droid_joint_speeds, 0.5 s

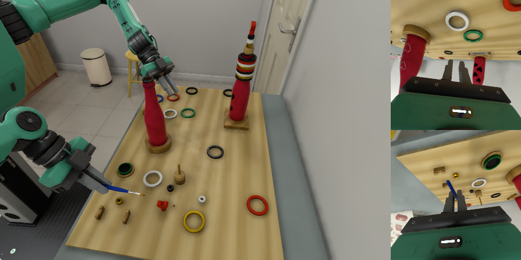R joints 104 51 -114 133 -128 74 -85, 526 -208 95, 56 -3 -83, 7 100 1, 8. L joints 105 56 -118 116 57 -25 42, 635 177 121, 60 -51 -61, 65 76 -1, 16. Torso joints 551. Base. Camera 763 -465 542, -5 73 -69, 100 8 1

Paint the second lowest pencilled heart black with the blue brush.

[0.16, -0.40, 0.36, -0.15, 1.08, 0.23, -0.01, 1.00, 0.00, 0.00, 0.00, 0.00, 0.00, 0.00, 0.00, 0.85, 0.000, 0.000, 0.000, 0.000]
